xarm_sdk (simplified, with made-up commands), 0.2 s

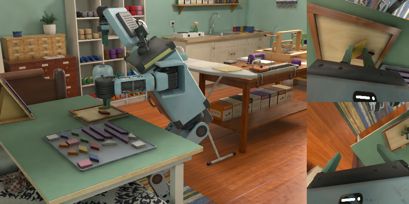R 293 -403 1196, 0 0 -100, 0 100 0, 110. L 361 -28 877, 0 0 -100, -34 94 0, 30. Base. Camera 646 1889 1455, -28 -92 -28, -96 29 -1
right.set_servo_cartesian([292.7, -402.8, 1195.9, 180.0, 0.1, -180.0])
right.set_gripper_position(850)
left.set_servo_cartesian([360.7, -27.8, 876.7, 179.7, 0.1, -160.1])
left.set_gripper_position(231)
base.move(0.0, 0.0, 0.0)

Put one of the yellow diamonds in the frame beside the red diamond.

right.set_servo_cartesian([292.8, -402.8, 1195.9, 180.0, 0.1, -180.0])
left.set_servo_cartesian([360.4, -28.8, 868.7, 179.7, 0.1, -160.1])
left.set_gripper_position(206)
